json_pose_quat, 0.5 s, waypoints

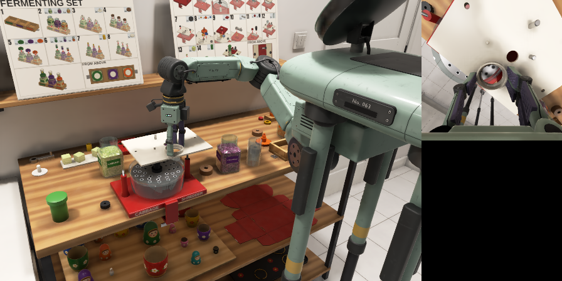R 531 292 142, 0 1 -100, 71 -71 0, 60. Base. Camera -340 696 632, 76 -47 -44, -52 -86 3
{"arm": {"position": [0.531, 0.292, 0.142], "rotation": [0.003, -0.923, -0.384, -0.001], "gripper": 0.060}, "base": [0.000, 0.000, 0.000]}

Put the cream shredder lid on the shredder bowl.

{"arm": {"position": [0.487, 0.333, 0.138], "rotation": [0.001, -0.923, -0.384, -0.008], "gripper": 0.050}}
